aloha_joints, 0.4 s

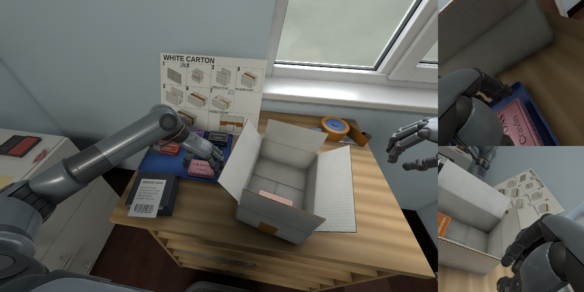R joints -5 61 35 126 106 -88 -28, 433 -343 242, 11 15 -98, 54 82 18, 14, tips 17 32 123, 25 61 125, 6 62 124, -14 62 121. L joints 28 53 -32 113 89 -74 -46, 486 128 36, -2 -3 -100, 2 100 -4, 96, tips 17 17 120, 29 -105 124, 6 -110 123, -18 -111 119. Torso joints 657. Base. Camera 128 13 560, 66 11 -74, 16 -99 0
[0.483, 0.927, -0.556, 1.977, 1.558, -1.287, -0.800, 1.00, 0.017, 0.017, 0.120, 0.029, -0.105, 0.124, 0.006, -0.110, 0.123, -0.018, -0.111, 0.119, -0.090, 1.064, 0.617, 2.195, 1.844, -1.539, -0.490, 0.14, 0.017, 0.032, 0.123, 0.025, 0.061, 0.125, 0.006, 0.062, 0.124, -0.014, 0.062, 0.121, 0.657, 0.000, 0.000, 0.000]

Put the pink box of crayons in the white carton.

[0.462, 0.914, -0.577, 1.959, 1.524, -1.255, -0.821, 1.00, 0.017, 0.017, 0.120, 0.029, -0.110, 0.121, 0.006, -0.110, 0.122, -0.018, -0.111, 0.119, -0.090, 1.064, 0.616, 2.194, 1.844, -1.539, -0.490, 0.14, 0.017, 0.031, 0.124, 0.025, 0.061, 0.125, 0.006, 0.062, 0.125, -0.014, 0.062, 0.121, 0.657, 0.000, 0.000, 0.000]
